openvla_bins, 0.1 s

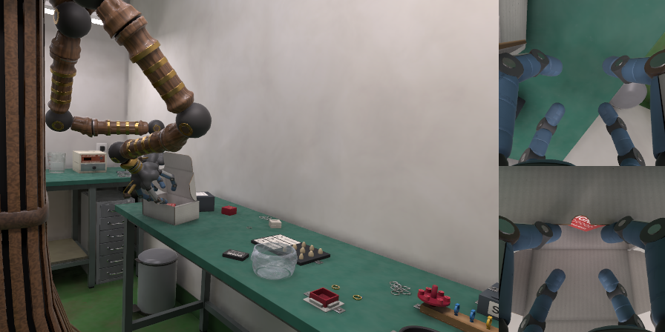R -371 116 1574, 42 59 69, -25 -65 72, 74, tips 0 -47 179, 44 0 178, 0 47 179, -47 0 179. L -464 98 1794, -6 99 13, -93 -1 -36, 75, tips 0 47 179, 45 0 179, 0 -47 179, -47 0 179. Base. Camera 1270, 6 -99 -12

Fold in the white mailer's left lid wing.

128 128 128 128 128 128 107 128 128 128 128 128 128 128 128 128 128 128 128 129 129 118 129 117 128 97 128 128 128 128 128 128 128 128 128 128 128 128 128 128 128
